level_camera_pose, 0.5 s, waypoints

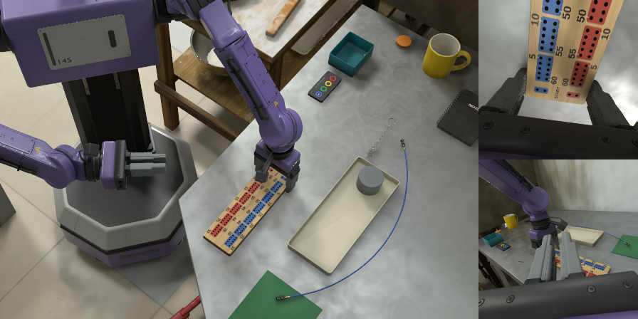R -155 1282 774, 100 0 4, 4 -1 -100, 12. L 100 1472 856, 0 100 0, -79 0 61, 80. Camera 1485, 1 85 52, 100 -1 0
R461820444600500504504499400012 L525868464500600500421500561080

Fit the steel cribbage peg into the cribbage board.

R461820444600500504504500400090 L525868464499600500421499561094
